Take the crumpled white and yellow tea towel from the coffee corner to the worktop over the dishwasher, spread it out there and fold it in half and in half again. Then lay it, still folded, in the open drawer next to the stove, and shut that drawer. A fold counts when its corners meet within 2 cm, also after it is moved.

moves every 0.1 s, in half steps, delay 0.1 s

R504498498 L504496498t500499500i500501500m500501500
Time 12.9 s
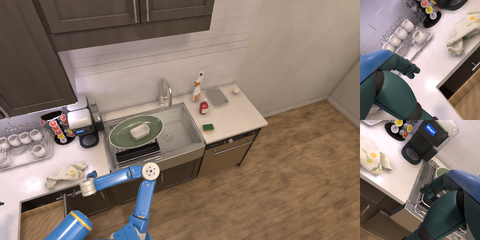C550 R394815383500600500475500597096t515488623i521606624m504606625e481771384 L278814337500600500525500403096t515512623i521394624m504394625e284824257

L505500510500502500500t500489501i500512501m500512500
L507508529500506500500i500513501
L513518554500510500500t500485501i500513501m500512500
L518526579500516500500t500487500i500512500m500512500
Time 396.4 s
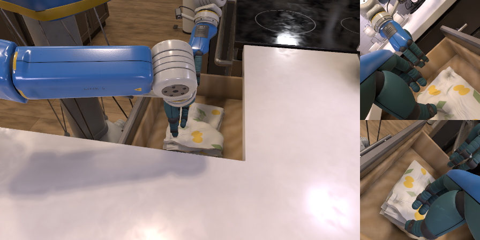C544 R500608355497599486520514597021t515529625i521564625m504565625e420546328 L513598395496598478517522596034t515478624i521429626m504429625e539520500

R481552525494500502500i500501500 L503488518498500500500
R487550516
R494542508
R496530504
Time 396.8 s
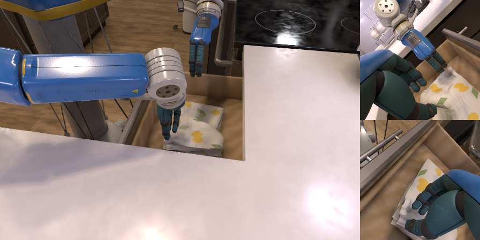C544 R496619361496598480520520596020t515529625i521564625m504564625e418551330 L514596399496597476516524596034t515478624i521429626m504429625e538517505

R498522502
R498516500
R498514498
R498514500
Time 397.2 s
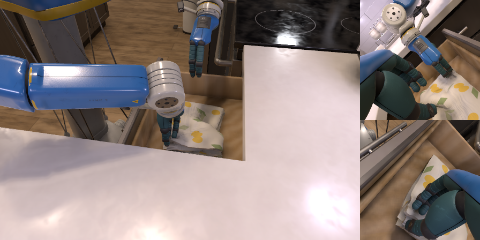C544 R495624361496598480520520596020t515529625i521564625m504564625e418553331 L514596399496597476516524596034t515478624i521429626m504429625e538517505

R498508500
hold
hold
R500500498
R500502496
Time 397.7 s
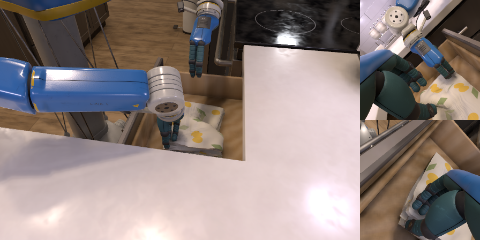C544 R495626361496598480520520596020t515529625i521564625m504564625e418554332 L514596399496597476516524596034t515478624i521429626m504429625e538517505

R500500494
R500498492
R502498490
R502498490
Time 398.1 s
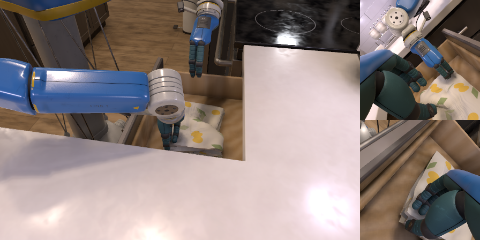C544 R496627360496598480520520596020t515529625i521564625m504564625e419554332 L514596399496597476516524596034t515478624i521429626m504429625e538517505

R500496494
hold
hold
hold
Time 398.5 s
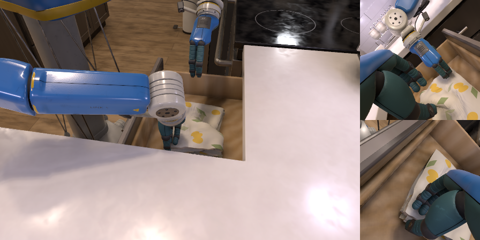C544 R496627358496598480520520596020t515529625i521564625m504564625e419554332 L514596399496597476516524596034t515478624i521429626m504429625e538517505

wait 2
R498490502
R498480500
R502476498500502500500
R506476496502504500500
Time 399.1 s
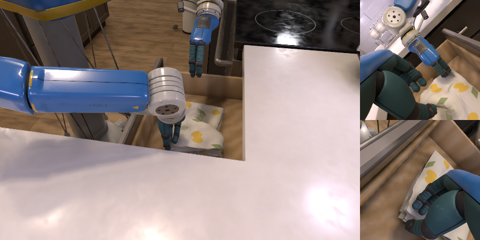C544 R496625358496598480520520596020t515529625i521564625m504564625e419553331 L514596399496597476516524596034t515478624i521429626m504429625e538517505

R510480492506508498500
R512482488508512496500
R510484488508512498500
R508484490506510498500
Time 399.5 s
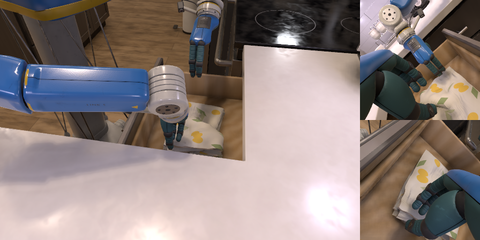C544 R499622356496599484526516595020t515529625i521564625m504564625e419553331 L514596399496597476516524596034t515478624i521429626m504429625e538517505

R506490494504506498500
hold
hold
hold
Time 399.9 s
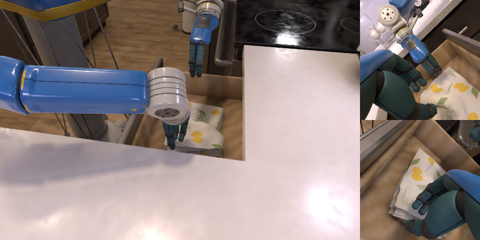C544 R500620355496599487530513595020t515529625i521564625m504564625e418552331 L514596399496597476516524596034t515478624i521429626m504429625e538517505

R510486494504498498500e514490500
R522474489508496498500
R535462483510494496500
R541460479514494496500
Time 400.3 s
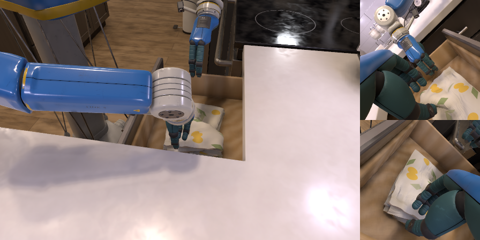C544 R503617354497600491528510595020t515529625i521564625m504564625e420551331 L514596399496597476516524596034t515478624i521429626m504429625e538517505

R547458478516494495500
R549460478516494495500
R551464478514496494500
R551468480514498496500
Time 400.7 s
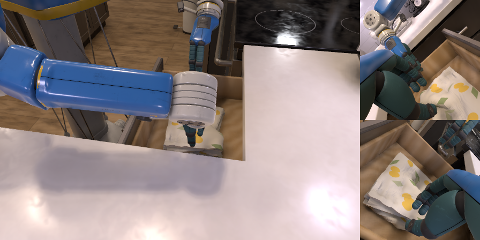C544 R513610350501600502524498597020t515529625i521564625m504564625e429549333 L514596399496597476516524596034t515478624i521429626m504429625e538517505

R545476482512498496500
R534482487510500498500
R518488493
hold
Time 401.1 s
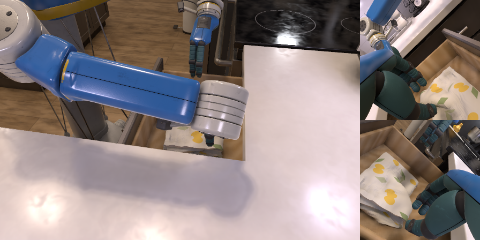C544 R522606347502599510524489597020t515529625i521564625m504564625e441546338 L514596399496597476516524596034t515478624i521429626m504429625e538517505

R498496500
hold
hold
R490496502500506498500
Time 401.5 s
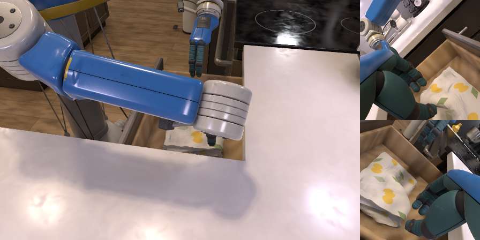C544 R522605346502599510524490597020t515529625i521564625m504564625e442545339 L514596399496597476516524596034t515478624i521429626m504429625e538517505

R480494501500514498500
R468494501500524500500
R464492501500530500500
R460490501500532500500e423510467
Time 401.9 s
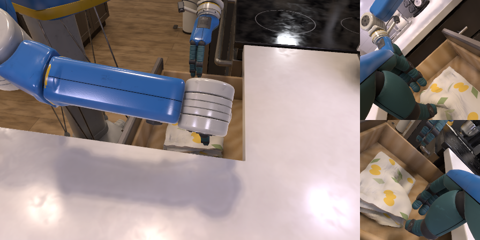C544 R518605347503599509535490593020t515529625i521564625m504564625e435547335 L514596399496597476516524596034t515478624i521429626m504429625e538517505

R462490503500532500500e427504469
R464492503502532500500
R464494505502530498500
R466496505500530498500
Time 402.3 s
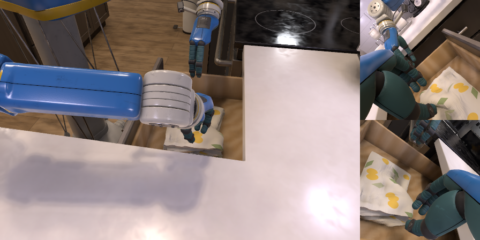C544 R511604347505599509555490583020t515529625i521564625m504564625e419549329 L514596399496597476516524596034t515478624i521429626m504429625e538517505

R470500507500532500500
R476502507500532500500
R480506507502532500500
R482508509502532500500
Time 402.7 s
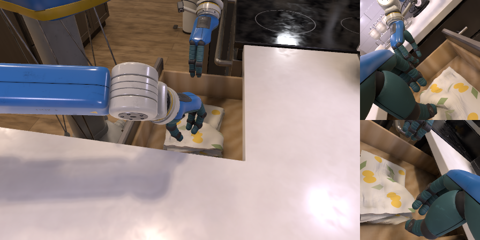C544 R505604348508599507572490569020t515529625i521564625m504564625e407549326 L514596399496597476516524596034t515478624i521429626m504429625e538517505

R482510511500532500500
R482510511500530500500
R482510511500530500500
R484510511500530500500
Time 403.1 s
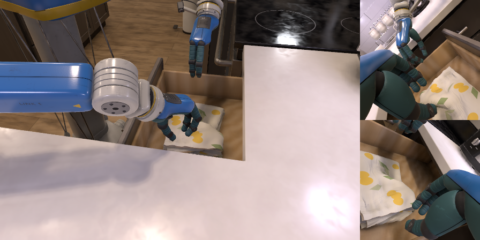C544 R502607349509599506585490551020t515529625i521564625m504564625e398549326 L514596399496597476516524596034t515478624i521429626m504429625e538517505

R484510509500530500500
R486506510500526500500e480502501
R490504508500520498500e486502502
hold
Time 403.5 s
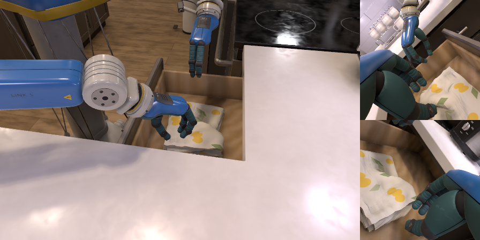C544 R499609351510599504593490534020t515529625i521564625m504564625e393550326 L514596399496597476516524596034t515478624i521429626m504429625e539517505

R496500502500504500500
hold
hold
hold
R504496502498492502500t500504499i500499500m500499500
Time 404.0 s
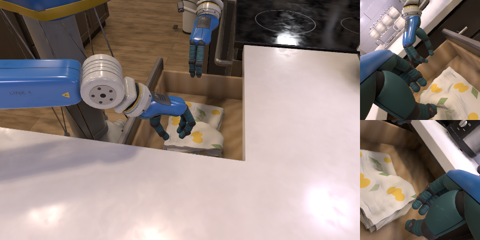C544 R499609351510599503595489531020t515529625i521564625m504564625e392550326 L514596399496597476516524596034t515478624i521429626m504429625e539517505

R510494504498484504500t501515496i500492498m500495499
R516494509496478504500t500504499i500499500m500499500
R520494509494474506500t501514495i500492497m500495498
R522494509494470506500t499495502i500501501m500499500
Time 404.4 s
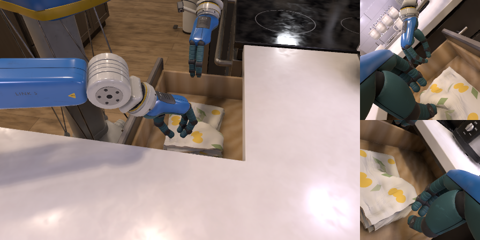C544 R501609352508600502591492540007t516538622i521560624m504561625e396549326 L514596399496597476516524596034t515478624i521429626m504429625e538517505

R522494509496470508500t500504499i500497499m500497499
R522494509496470508500t501511496i500492498m500495499
R522494511494470508500t500495502i500501501m500501501
R520494511494470506500t500500501i500501501m500500501
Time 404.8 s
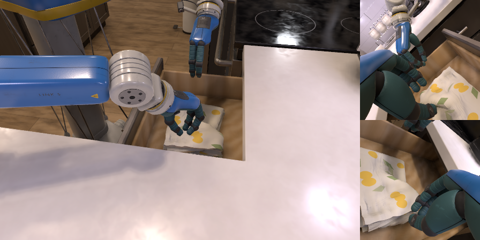C544 R505608353503600500582498558001t516542622i521557623m504558624e405548326 L514596399496597476516524596034t515478624i521429626m504429625e538517505

R520494509494470506500t499489503i500505502m500503501
R520494507494470506500
R522494509494470508500
R522496511494470508500
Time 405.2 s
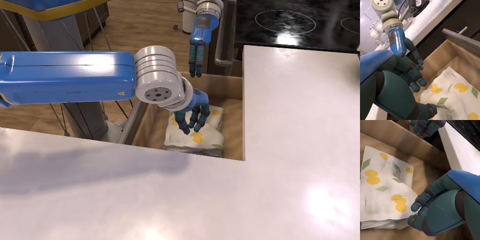C544 R509608355499600496567504574009t515536624i521560625m504560625e416547327 L514596399496597476516524596034t515478624i521429626m504429625e538517505

R524498511494470506500
R526502513492470506500
R527508515490472506500
R531516519488472506500
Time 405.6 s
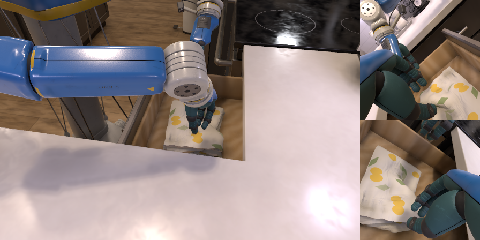C544 R514608356495599491550510586012t515533624i521560625m504560625e427546331 L514596399496597476516524596034t515478624i521429626m504429625e538517505

R535520521486472506500
R535522523486472506500
R533522521486474504500
R525524517490480504500
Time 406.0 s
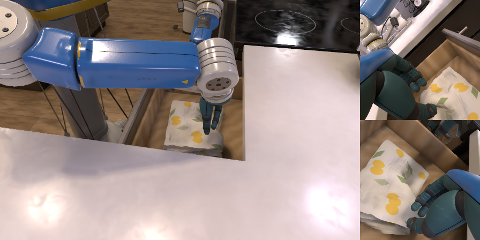C544 R521612360494598481531520593012t515533624i521560625m504560625e440546338 L514596399496597476516524596034t515478624i521429626m504429625e538517505

R518526511492486502500
R508528504496492500500
R502530500498496500500
R498530500
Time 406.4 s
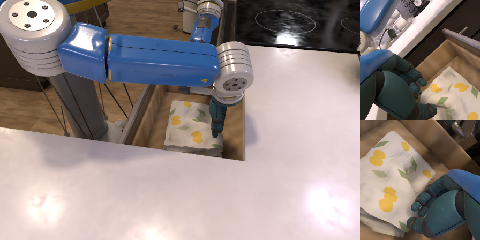C544 R526618362494597475520526595012t515533624i521560625m504560625e448546345 L514596399496597476516524596034t515478624i521429626m504429625e538517505

R498530500
R496528498
R496522496
R496512492
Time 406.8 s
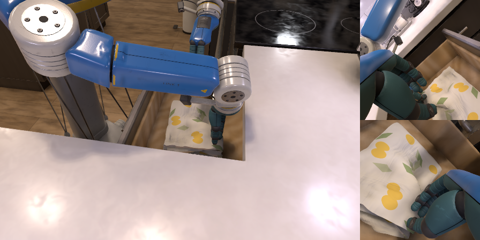C544 R526625362494597475520526595012t515533624i521560625m504560625e449549348 L514596399496597476516524596034t515478624i521429626m504429625e538517505

R496504486
R495496484
R494488486
R492474490
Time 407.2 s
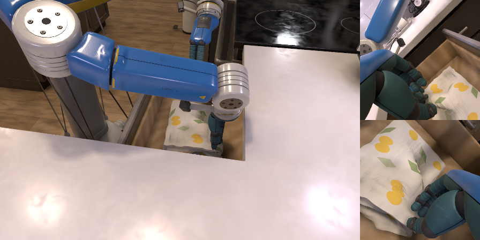C544 R526627360494597475520526595012t515533624i521560625m504560625e449550348 L514596399496597476516524596034t515478624i521429626m504429625e538517505

R494462496e495480482
R494456498
R494458498
R494472498
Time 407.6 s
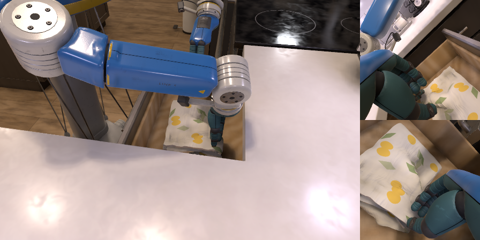C544 R525621358495597475520526595012t515533624i521560625m504560625e448547344 L514596399496597476516524596034t515478624i521429626m504429625e538517505

hold
hold
hold
R490490496504500498500
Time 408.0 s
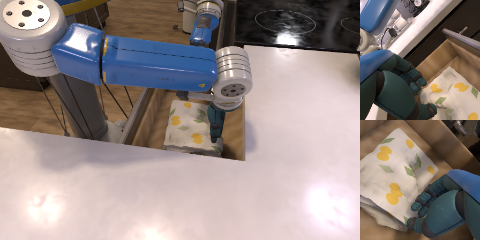C544 R525618358494597475520526595012t515533624i521560625m504560625e447545343 L514596399496597476516524596034t515478624i521429626m504429625e538517505

R482482489510502496500
R475476481516502497500
R471472477518502497500
R471470477520502495500
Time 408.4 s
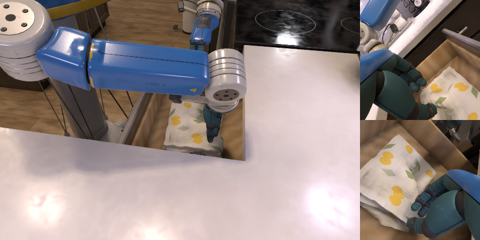C544 R521614355496598482521518596012t515533624i521560625m504560625e443546340 L514596399496597476516524596034t515478624i521429626m504429625e538517505

R471470477520504495500
R475474481516504497500
R479480485512502498500
R488488494
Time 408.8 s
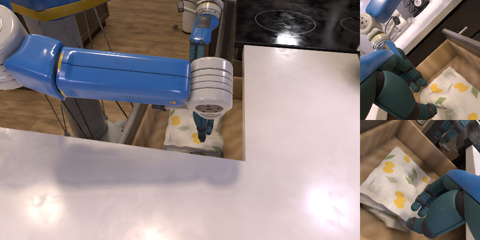C544 R516609352499600494524506597012t515533624i521560625m504560625e435546335 L514596399496597476516524596034t515478624i521429626m504429625e538517505

hold
R498498502500500500500
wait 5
R498498500
hold
hold
hold
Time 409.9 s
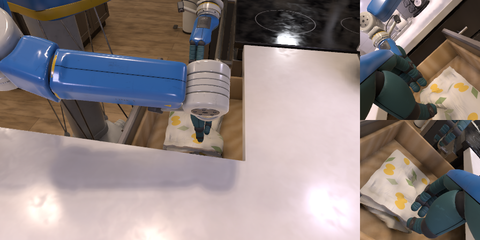C544 R516609351499600496524504597012t515533624i521560625m504560625e434546334 L514596399496597476516524596034t515478624i521429626m504429625e538517505

R478508509494498502500
R455518516486498504500
R437528522480496503500e455500478
R431532524476496503500
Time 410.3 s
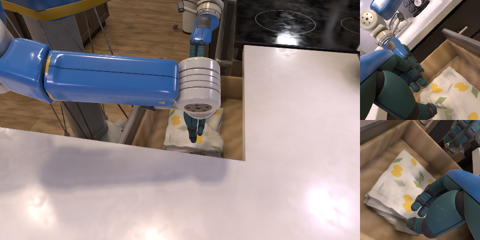C544 R510612353498599490523510597012t515533624i521560625m504560625e430547333 L514596399496597476516524596034t515478624i521429626m504429625e538517505

R431534526480496505500
R437532524484498503500
R453530516490500504500
R470530511494500502500
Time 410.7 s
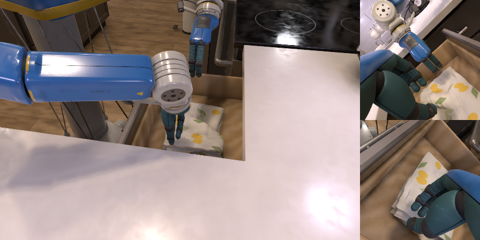C544 R497619357496597476520524595012t515533624i521560625m504560625e421547329 L514596399496597476516524596034t515478624i521429626m504429625e538517505

R484528503
R494526500
R498522498
R500518498
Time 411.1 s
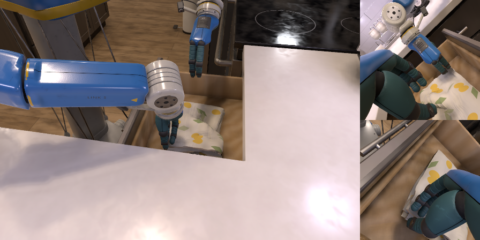C544 R495625357495597475520526595012t515533624i521560625m504560625e419549329 L514596399496597476516524596034t515478624i521429626m504429625e538517505

R500514498
R502510498
hold
hold
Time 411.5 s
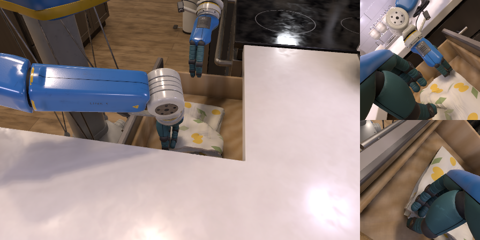C544 R495628357495597475520526595012t515533624i521560625m504560625e419551331 L514596399496597476516524596034t515478624i521429626m504429625e538517505

hold
hold
hold
R500496500
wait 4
R498498500
hold
hold
R498488500
R498478500
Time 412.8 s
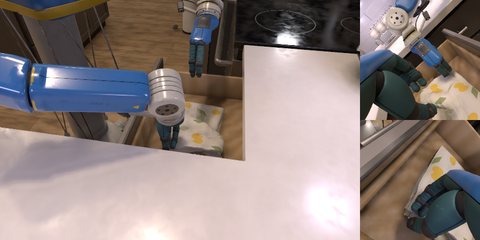C544 R495628357495597475520526595012t515533624i521560625m504560625e420551331 L514596399496597476516524596034t515478624i521429626m504429625e538517505

R500472500
R500474502
R504478500504504498500
R510482496508508498500
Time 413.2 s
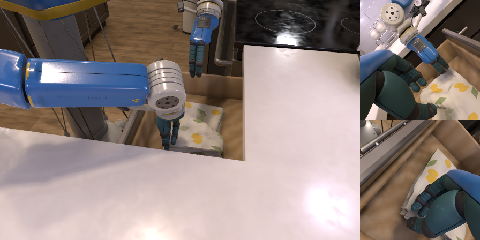C544 R495623356495597475520525595012t515533624i521560625m504560625e419549329 L514596399496597476516524596034t515478624i521429626m504429625e538517505

R512486494512510496500
R514488494512510496500
R514492496512510496500
R514492496510508496500
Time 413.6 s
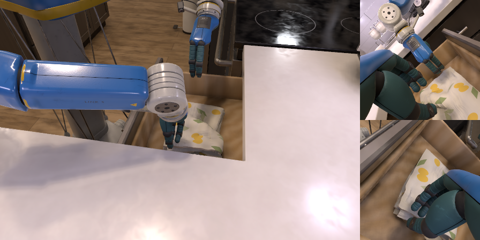C544 R498621356495598483527517595012t515533624i521560625m504560625e419550329 L514596399496597476516524596034t515478624i521429626m504429625e538517505

R506494498506506498500
hold
hold
hold
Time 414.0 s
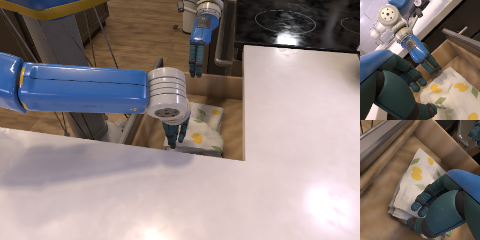C544 R500620355496599487530514594012t515533624i521560625m504560625e419550330 L514596399496597476516524596034t515478624i521429626m504429625e538517505

hold
hold
R498498502
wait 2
R500496502500506500500
R500496502500514500500
R498496500500524500500
R498496498498532500500
